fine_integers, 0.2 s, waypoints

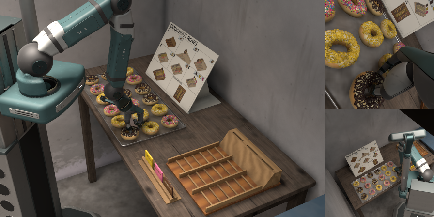R 299 260 814, 5 -19 -98, 50 85 -14, 13, tips 15 27 124, 15 67 125, 6 44 72. Base. Camera 836 -1047 1903, -25 78 -57, 95 31 1
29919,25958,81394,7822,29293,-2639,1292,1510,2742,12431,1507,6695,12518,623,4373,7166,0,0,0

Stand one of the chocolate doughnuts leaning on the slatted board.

31095,25965,84677,8486,29120,-2307,0,1617,3492,12256,1629,6045,12360,621,4374,6931,-2,0,5
